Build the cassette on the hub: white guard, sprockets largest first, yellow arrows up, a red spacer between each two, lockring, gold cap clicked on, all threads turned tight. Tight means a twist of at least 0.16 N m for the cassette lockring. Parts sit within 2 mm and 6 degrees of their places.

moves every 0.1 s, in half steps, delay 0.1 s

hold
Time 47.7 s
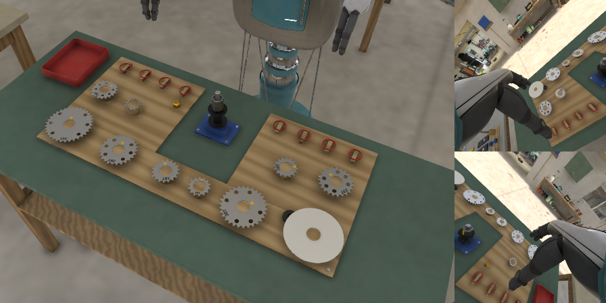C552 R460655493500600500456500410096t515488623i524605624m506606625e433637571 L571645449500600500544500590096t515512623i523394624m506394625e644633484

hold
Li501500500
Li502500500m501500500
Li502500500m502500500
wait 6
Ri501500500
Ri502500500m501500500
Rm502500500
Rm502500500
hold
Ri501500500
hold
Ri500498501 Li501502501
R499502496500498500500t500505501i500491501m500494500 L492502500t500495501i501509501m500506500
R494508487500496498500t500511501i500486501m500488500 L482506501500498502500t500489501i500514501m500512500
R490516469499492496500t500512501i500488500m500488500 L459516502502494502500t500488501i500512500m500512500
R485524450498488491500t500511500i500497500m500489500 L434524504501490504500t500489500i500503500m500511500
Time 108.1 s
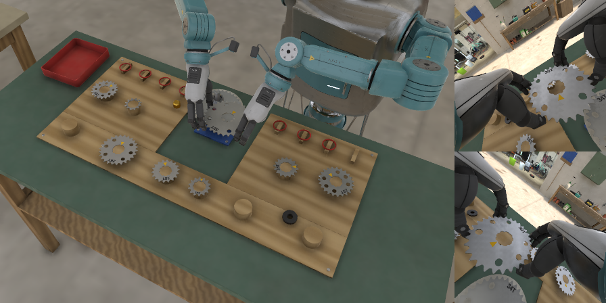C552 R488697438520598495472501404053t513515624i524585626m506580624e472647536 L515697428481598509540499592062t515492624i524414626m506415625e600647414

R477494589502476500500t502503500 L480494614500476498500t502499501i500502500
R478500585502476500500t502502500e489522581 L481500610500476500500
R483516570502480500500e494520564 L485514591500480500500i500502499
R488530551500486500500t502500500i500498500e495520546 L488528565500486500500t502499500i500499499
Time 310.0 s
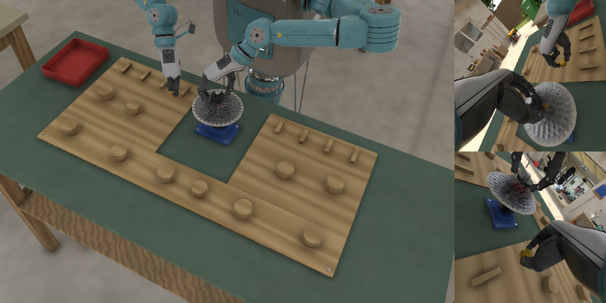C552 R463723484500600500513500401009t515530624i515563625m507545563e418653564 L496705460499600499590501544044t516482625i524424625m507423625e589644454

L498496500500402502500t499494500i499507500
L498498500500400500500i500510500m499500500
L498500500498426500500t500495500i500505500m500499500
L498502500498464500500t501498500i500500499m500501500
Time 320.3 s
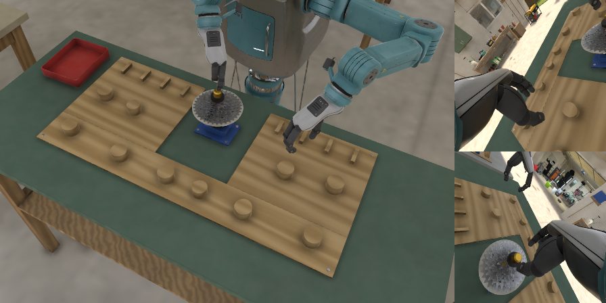C552 R496688462500600499513499401030t515516624i515579625m507543570e446637541 L548694409500600500585500552050t515486624i524421625m506421626e624660464

R470464574m500501503
R462476593e445472573
R461484596e446476579
R465488587e454486573
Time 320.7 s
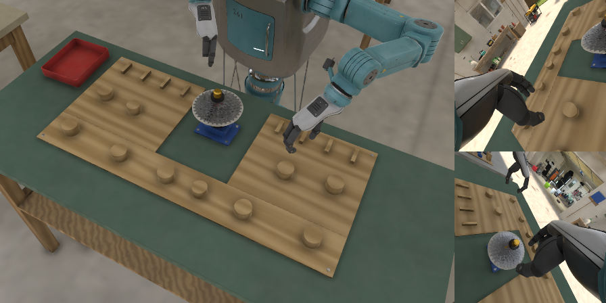C552 R488681481500600498513498401032t515515624i515579625m507544574e434629558 L548694409500600500585500552050t515486624i524421625m506421626e624660464

R474492564
R484494540
R493498517
R499500506
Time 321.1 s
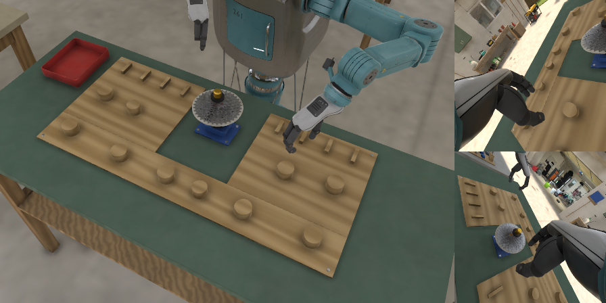C552 R484679490500600499513499401032t515515624i515579625m507544574e428629566 L548694409500600500585500552050t515486624i524421625m506421626e624660464

hold
hold
hold
hold
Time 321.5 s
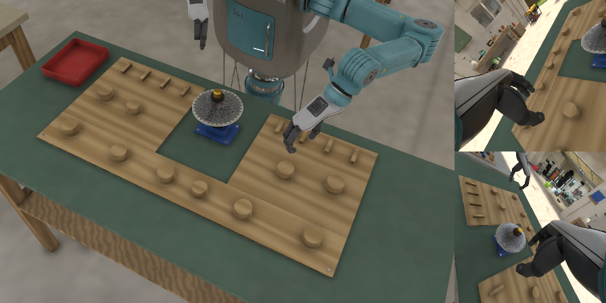C552 R484679491500600499513499401032t515515624i515579625m507544574e428629566 L548694409500600500585500552050t515486624i524421625m506421626e624660464

hold
hold
hold
hold
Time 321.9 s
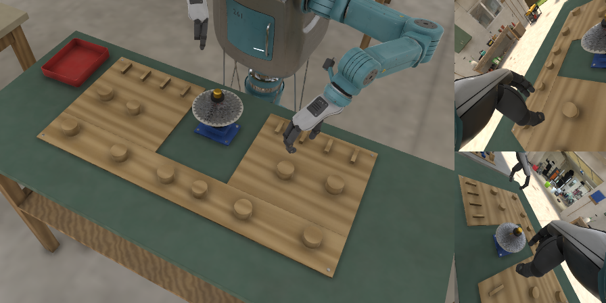C552 R484679490500600499513499401032t515515624i515579625m507544574e428629566 L548694409500600500585500552050t515486624i524421625m506421626e624660464

done
